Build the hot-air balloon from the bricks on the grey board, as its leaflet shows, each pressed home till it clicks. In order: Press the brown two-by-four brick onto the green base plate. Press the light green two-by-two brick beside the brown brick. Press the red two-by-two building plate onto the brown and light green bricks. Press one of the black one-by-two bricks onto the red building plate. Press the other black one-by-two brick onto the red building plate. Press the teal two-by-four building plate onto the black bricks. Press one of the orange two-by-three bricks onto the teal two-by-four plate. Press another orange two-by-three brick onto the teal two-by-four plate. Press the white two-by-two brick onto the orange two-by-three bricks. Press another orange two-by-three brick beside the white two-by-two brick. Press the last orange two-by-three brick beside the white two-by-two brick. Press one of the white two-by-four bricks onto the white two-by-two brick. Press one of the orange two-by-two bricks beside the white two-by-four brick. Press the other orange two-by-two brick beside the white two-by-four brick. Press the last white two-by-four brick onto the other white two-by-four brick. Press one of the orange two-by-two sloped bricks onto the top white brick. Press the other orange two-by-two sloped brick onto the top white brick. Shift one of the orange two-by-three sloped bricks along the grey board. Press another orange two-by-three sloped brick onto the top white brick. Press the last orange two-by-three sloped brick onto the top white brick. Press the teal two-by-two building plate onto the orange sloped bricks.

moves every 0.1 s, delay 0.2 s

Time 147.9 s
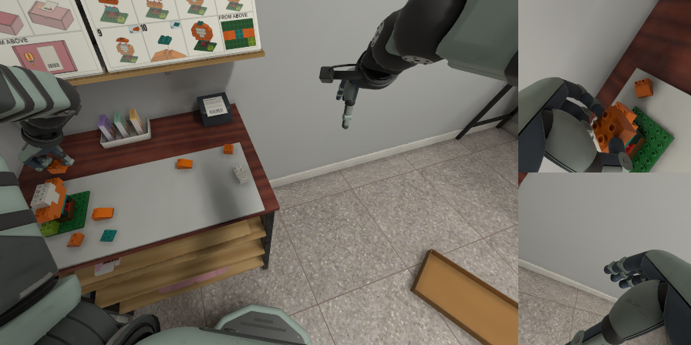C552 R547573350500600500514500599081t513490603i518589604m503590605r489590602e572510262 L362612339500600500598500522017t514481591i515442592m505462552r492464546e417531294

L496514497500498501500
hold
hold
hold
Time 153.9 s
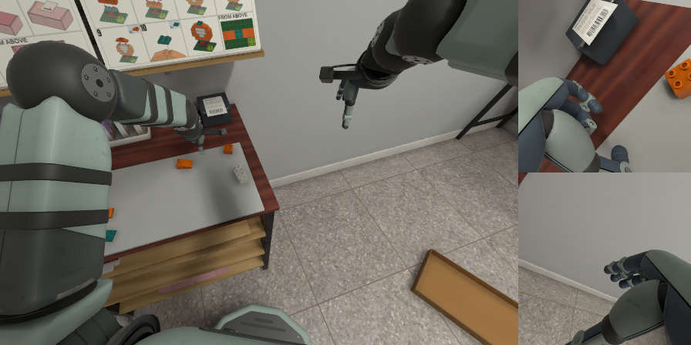C552 R547573350500600500514500599081t513490603i518589604m503590605r489590602e572510262 L458631381500600499519499402028t513489591i513432592m505463562r492466555e450536306

L527506511501513500500
L514502505501507500500
hold
L500499499
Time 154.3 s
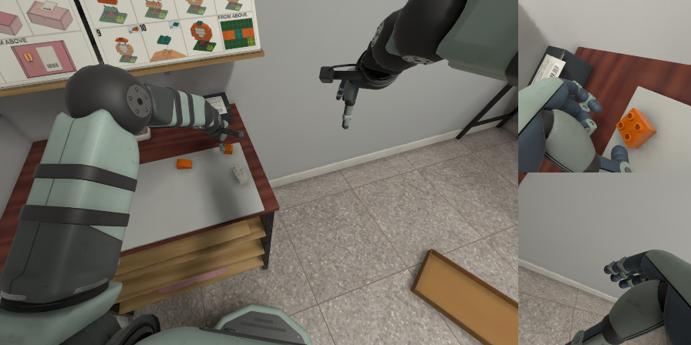C552 R547573349500600500514500599081t513490603i518589604m503590605r489590602e572510262 L472634388500600499494499400028t513489591i513432592m505463562r492466555e454542309

hold
hold
hold
hold
hold
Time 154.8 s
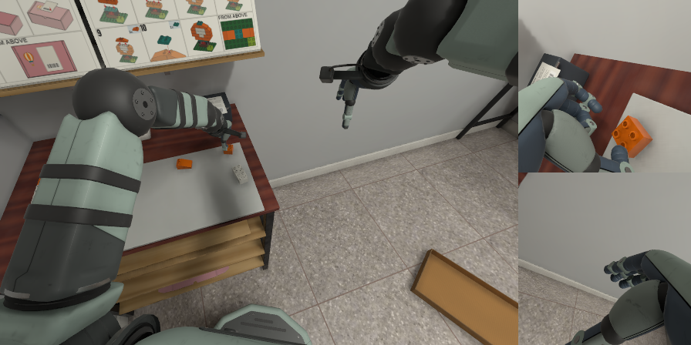C552 R547573349500600500514500599081t513490603i518589604m503590605r489590602e572510262 L473634388500600500493500400028t513489591i513432592m505463562r492466555e454542309

L498499498
hold
L499499499
hold
hold
